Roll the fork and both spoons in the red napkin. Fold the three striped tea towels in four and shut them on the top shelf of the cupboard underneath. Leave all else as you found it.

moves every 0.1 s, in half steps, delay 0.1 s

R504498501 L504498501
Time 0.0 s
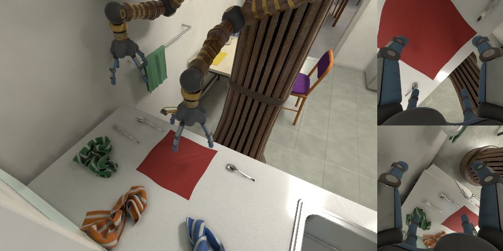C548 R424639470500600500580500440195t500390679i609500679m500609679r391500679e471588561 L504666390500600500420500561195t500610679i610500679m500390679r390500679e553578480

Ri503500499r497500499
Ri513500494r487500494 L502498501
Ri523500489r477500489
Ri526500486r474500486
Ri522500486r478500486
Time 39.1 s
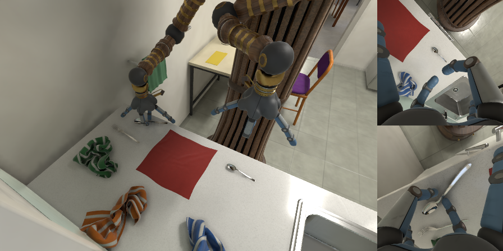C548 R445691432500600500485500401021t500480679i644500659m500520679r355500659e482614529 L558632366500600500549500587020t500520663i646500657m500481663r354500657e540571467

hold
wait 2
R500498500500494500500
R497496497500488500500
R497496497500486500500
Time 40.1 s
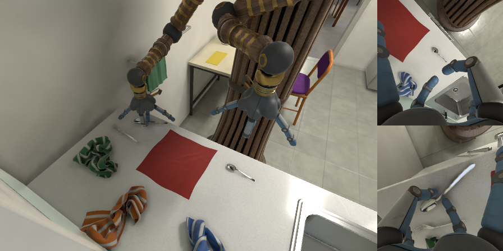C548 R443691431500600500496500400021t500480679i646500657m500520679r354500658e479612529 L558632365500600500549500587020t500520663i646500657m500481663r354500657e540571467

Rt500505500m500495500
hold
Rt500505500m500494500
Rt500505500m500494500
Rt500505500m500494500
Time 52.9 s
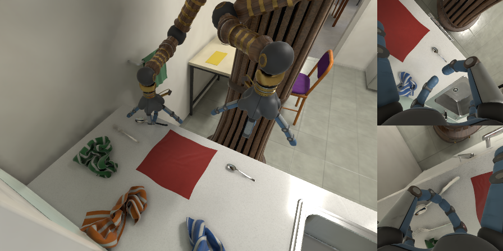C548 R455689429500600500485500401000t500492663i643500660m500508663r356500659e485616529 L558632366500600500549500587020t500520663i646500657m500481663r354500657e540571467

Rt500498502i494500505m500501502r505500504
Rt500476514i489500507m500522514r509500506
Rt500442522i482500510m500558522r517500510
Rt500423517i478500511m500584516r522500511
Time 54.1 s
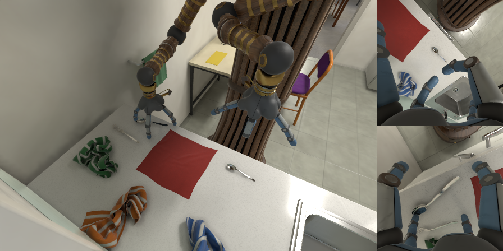C548 R455689429500600500485500401195t500391679i610500679m500609679r390500679e485616529 L558632366500600500549500587020t500520663i646500657m500481663r354500657e540571467

R486476503500506500500i488500500m500489500r511500500
R484484502500514500500t500507500i489500500m500489500r510500500
R486492503500520500500t500505500i489500500m500489500r510500500
R488496504500522500500t500504500i489500500m500490500r510500500
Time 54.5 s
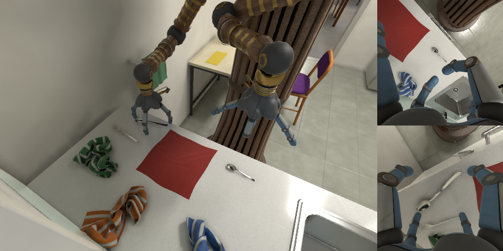C548 R452685430500600500480500402173t500404679i596500679m500596679r403500679e484616529 L558632366500600500549500587020t500520663i646500657m500481663r354500657e540571467

R490498505500524500500t500505500i489500500m500489500r510500500
R490498505501524503500t500506500i489500500m500489500r510500500
R490498505501524503500t500508500i489500500m500489500r511500500
R488500504500522500500t500508500i489500500m500489500r511500500
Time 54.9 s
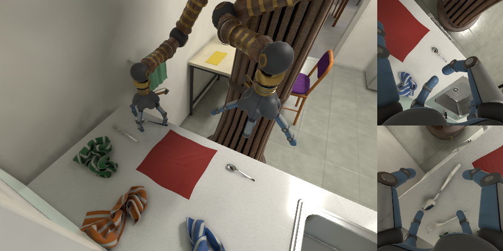C548 R448685431500600500463500407153t500411679i583500679m500583679r415500679e488618527 L558632365500600500549500587020t500520663i646500657m500481663r354500657e540571467

R488500504500522500500t500508500i488500500m500489500r511500500
R490498503500524500500t500508500i488500500m500489500r511500500
R490496503500524500500t500509500i488500500m500488500r511500500
R490498505502524501500t500509500i488500500m500488500r512500500
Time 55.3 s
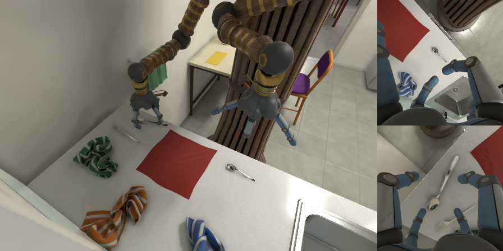C548 R445685431500600500447500415130t500421679i569500679m500570679r428500679e491620525 L558632366500600500549500587020t500520663i646500657m500481663r354500657e540571467

R490500503501522503500t500509500i488500500m500488500r512500500e506506489
R488498504499522502500t500511500i488500500m500487500r512500500e505504491
R488498504500524500500t500512500i487500500m500487500r513500500
R490498503500524500500t500512500i487500500m500487500r513500500
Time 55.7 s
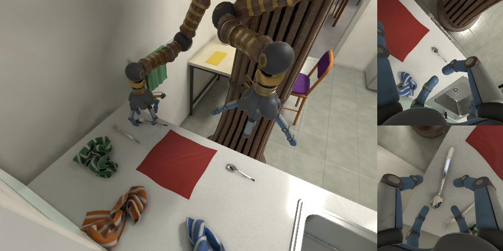C548 R442685432500600500433500426104t500433679i556500679m500556679r442500679e494622522 L558632365500600500549500587020t500520663i646500657m500481663r354500657e540571467

R492498503500520500500t500513500i494500500m500494500r512500500
R492498503500518500500t500513500i495500500m500494500r506500500
R495498502501514503500t500513500r504500500
R497498503501510503500t500502499i494500498m500493498r506500498
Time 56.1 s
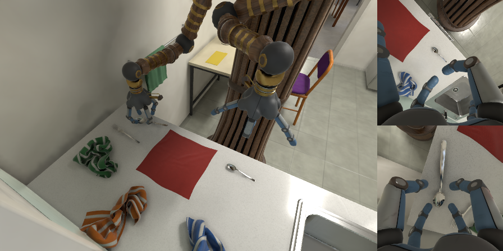C548 R440685433501600500423501436080t500446679i545500679m500546679r455500679e496623520 L558632365500600500549500587020t500520663i646500657m500481663r354500657e540571467

R499498502500506500500t500503498i491500497m500491497r509500497
Rt500502499i499500499m500499499r501500499
Rt500504500i503500501m500503501r497500501
hold
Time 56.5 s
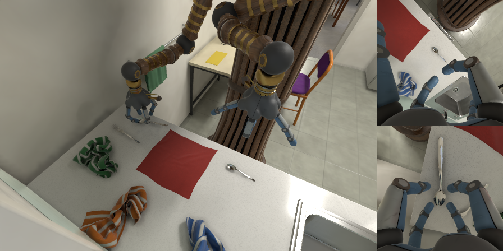C548 R439685433501600500419501442064t500455678i538500677m500538677r462500677e497624519 L558632366500600500549500587020t500520663i646500657m500481663r354500657e540571467

Rt500501501
R504500501
R504506501
R502514501
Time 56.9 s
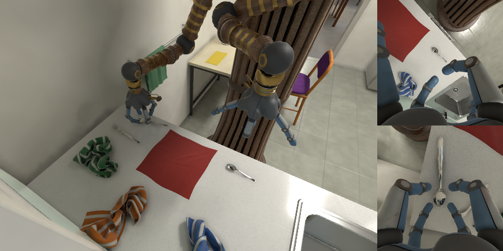C548 R439685433500600500419500441066t500457679i542500679m500542679r458500679e497624519 L558632365500600500549500587020t500520663i646500657m500481663r354500657e540571467

R502520501
R504522500
R504520500
R502514501
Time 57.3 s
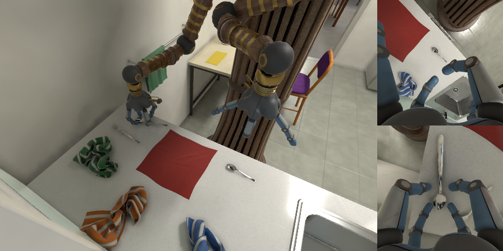C548 R439689433501600500419501442066t500457679i543500679m500542679r458500679e498624518 L558632366500600500549500587020t500520663i646500657m500481663r354500657e540571467

R502508501
R504504501
hold
hold
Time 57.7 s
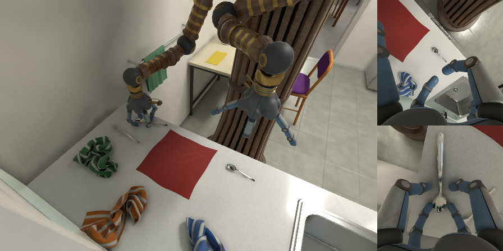C548 R439692433500600500419500442066t500457679i543500679m500542679r458500679e498624518 L558632366500600500549500587020t500520663i646500657m500481663r354500657e540571467

Rt500501500
Rt500505500i496500500m500495500r505500500
Rt500505500
R502500501500500500500t500505500i495500500r505500500
Rt500505500i495500500m500495500r505500500
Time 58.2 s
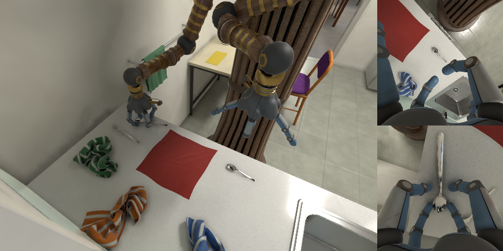C548 R439692433500600500419500441062t500460679i541500679m500541679r459500679e498624518 L558632366500600500549500587020t500520663i646500657m500481663r354500657e540571467

Rt500505500i496500500m500495500r505500500
Rt500505500i495500500r505500500
Rt500505500i495500500m499500500r500500499
Rt500505500i495500500r499500500
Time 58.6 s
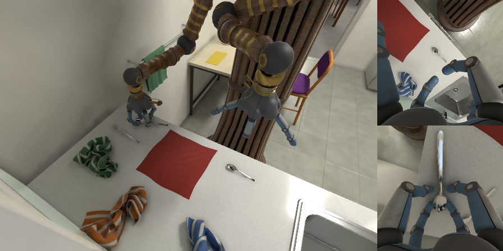C548 R438692433500600500419500442051t500466679i536500679m501536679r464500679e498624518 L558632366500600500549500587020t500520663i646500657m500481663r354500657e540571467

Rt500505500i495500500
Rt500505500i495500500
Rt500505500i495500500m500501500
Rt500505500i495500500
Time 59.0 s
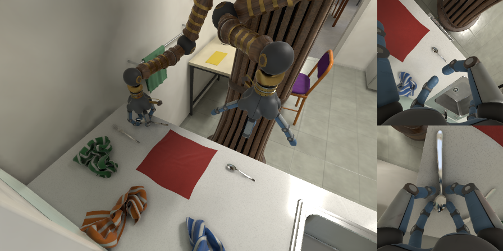C548 R439692433500600500419500441044t500473679i530500679m500536679r464500679e498624518 L558632366500600500549500587020t500520663i646500657m500481663r354500657e540571467

Rt500505500i495500500
Rt500505500i495500500
Rt500506500i495500500
Rt500506500i495500500
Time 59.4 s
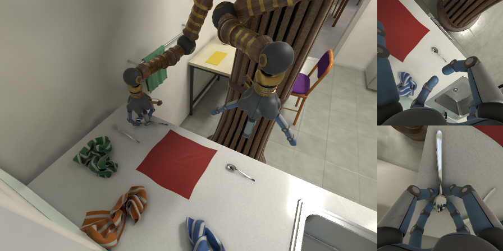C548 R439692433500600500419500441039t500478679i524500679m500537679r464500679e498624518 L558632366500600500549500587020t500520663i646500657m500481663r354500657e540571467

Rt500506500i495500500
Rt500506500i495500500
Rt500501500i494500500
Rt500503497i495500497m500495498r505500498
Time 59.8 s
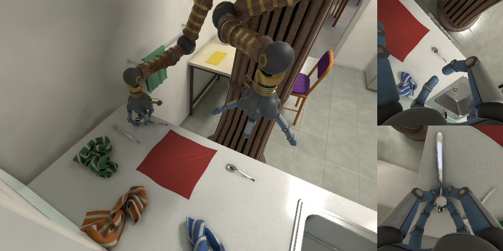C548 R439692433500600500419501441033t500485680i519500679m500537679r464500679e498624518 L558632366500600500549500587020t500520663i646500657m500481663r354500657e540571467

Rt500506495i491500494m500490496r511500496
Rt500510494i488499492m500485494r516500494
R504498501i491499494r512500495
Rt500505498i493497496
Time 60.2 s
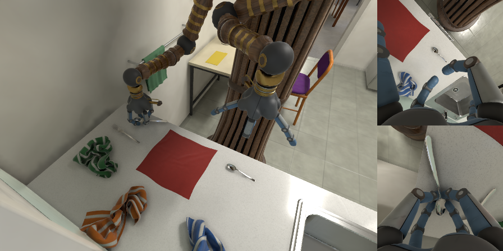C548 R439692433500600500419500441019t500490676i512501676m500529675r472500676e498624518 L557632365500600500549500587020t500520663i646500657m500481663r354500657e540571467

Ri495498497m500499500r501500500
hold
Ri494498497r501500500
Rt500503499m500499500
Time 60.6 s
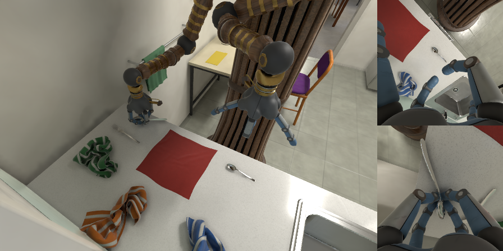C548 R439692433500600500419500441012t500492675i511502675m500523674r477500674e498624518 L558632366500600500549500587020t500520663i646500657m500481663r354500657e540571467

Rt500504498i493497496
R504492500m500498499r502501499
R504484500t500504498i492497496m500497499r503501499
R502480501t500504498
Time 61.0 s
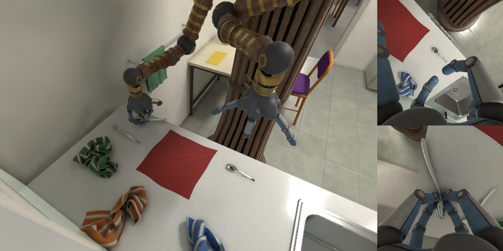C548 R439692433500600500419500441011t500493675i510503675m500523674r478499674e498624518 L558632365500600500549500587020t500520663i646500657m500481663r354500657e540571467

R502480501t500504498
R504478501i493498497m500498500r502500499
R504478501t500504498
R502480501
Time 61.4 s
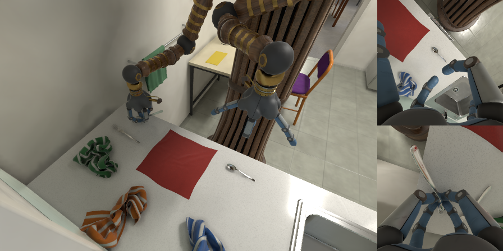C548 R439687433500600500419500441008t500493675i509503675m500521673r480500673e498624519 L558632366500600500549500587020t500520663i646500657m500481663r354500657e540571467

R502480501t500505497
R504484501t500506497i491496495r501500500
hold
Rm500498499
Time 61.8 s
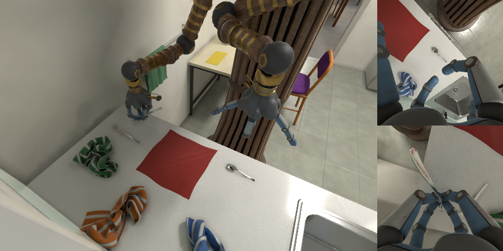C548 R439684433500600500419500441008t500493676i510504676m500520673r481500673e497624519 L558632365500600500549500587020t500520663i646500657m500481663r354500657e540571467

Ri490496495r502500500
Rt500506497
R512494492500504500500
R522486481500508500500t500507496
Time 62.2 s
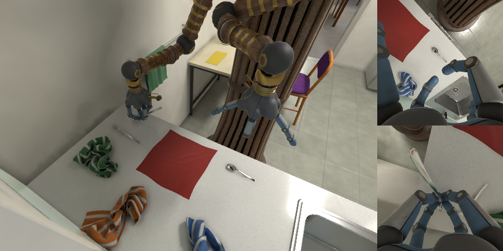C548 R439684433500600500419500441007t500493676i510504676m500520673r482500673e497624519 L558632365500600500549500587020t500520663i646500657m500481663r354500657e540571467

R535484470499512502500i489496494m500498499
R544486463498516506500r501500499e523512479
R551490457495520509500e532514482
R553492456491520512500e537512486
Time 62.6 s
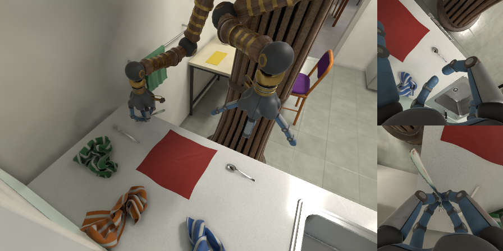C548 R445681427499600499414499449007t500494677i509504676m500520673r482500673e501626515 L558632365500600500549500587020t500520663i646500657m500481663r354500657e540571467

R554494454491520514500e535510492
R556496455491518514500e525506497
R556500453491518512500e519506496
R556500453491520512500e515504493
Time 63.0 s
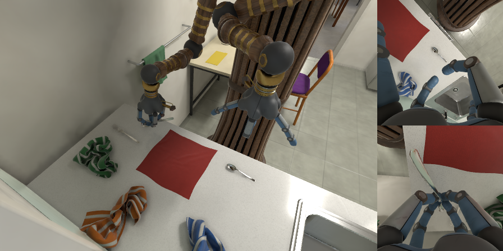C548 R455680418490599494408489461006t500494677i509505676m500520673r483500673e508628514 L558632366500600500549500587020t500520663i646500657m500481663r354500657e540571467

R557500451491520514500
R557500451491518514500
R558498454491518514500
R556498453491518514500
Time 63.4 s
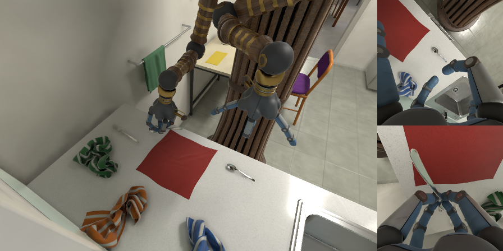C548 R467681406478597489405476478006t500494677i509505676m500519673r483500673e512629512 L558632365500600500549500587020t500520663i646500657m500481663r354500657e540571467

R556500453491520514500e516506474
R556500453491520514500e518506470
R554504454491518514500e521508467
R552506458491518514500
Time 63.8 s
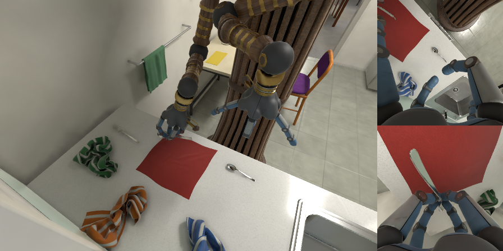C548 R479681396466593487406465494006t500494677i509505676m500519673r483500673e516631507 L558632365500600500549500587020t500520663i646500657m500481663r354500657e540571467

R546512464492514510500
R537518471
R525520480
R518516487
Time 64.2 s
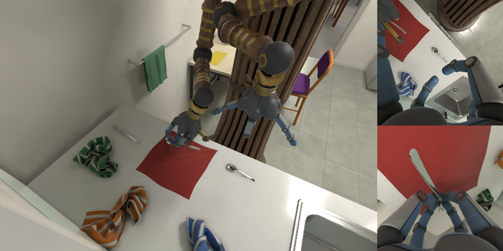C548 R488684387459590486409459506006t500494677i509505676m500519673r483500673e521632501 L558632365500600500549500587020t500520663i646500657m500481663r354500657e540571467

R511512494
hold
hold
hold
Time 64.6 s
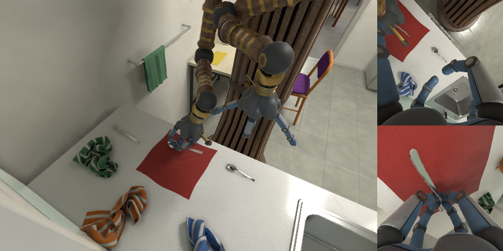C548 R490687385459590486409459505006t500494677i509505676m500519673r483500673e522632499 L558632366500600500549500587020t500520663i646500657m500481663r354500657e540571468

hold
Ri490496494r501500500
Rt500496500i500496498m500504502r495500502
Rt500486501i517496502m500512505r486500505
Rt500474503i527496503m500518506r481501506
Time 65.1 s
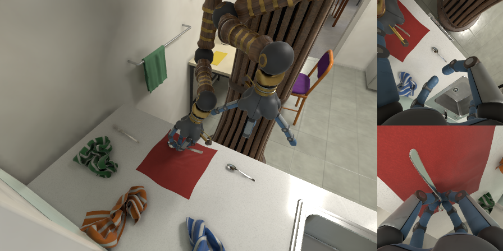C548 R490687385459590485409459505010t500491677i511503676m500521674r481499673e522632499 L558632365500600500549500587020t500520663i646500657m500481663r354500657e540571467

Rt500474502i525498503m500515504r484501504
Rt500481501
Rr496500501
Rt500497500
